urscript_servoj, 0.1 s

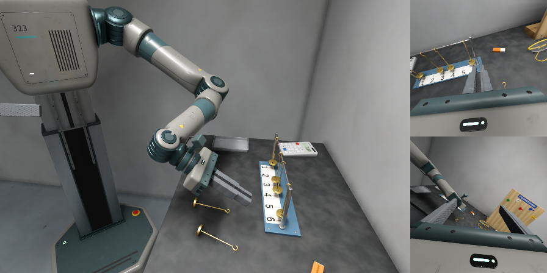R joints 22 14 5 133 -104 77 -43, 549 -87 389, 46 88 -7, 83 -40 40, 128. L joints 54 35 -77 98 4 -101 -82, 722 339 103, 60 60 -53, 68 -73 -6, 10. Torso joints 829. Camera 1058 -3 541, -74 47 -47, 54 84 0
servoj([0.3780, 0.2395, 0.0807, 2.3256, -1.8181, 1.3425, -0.7535]) # right
rq_move(0) # right
servoj([0.9461, 0.6126, -1.3404, 1.7023, 0.0674, -1.7546, -1.4310]) # left
rq_move(236) # left
set_torso([0.829])

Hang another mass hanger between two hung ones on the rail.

servoj([0.9734, 0.5916, -1.2527, 1.6980, 0.2878, -1.7467, -1.5200]) # left
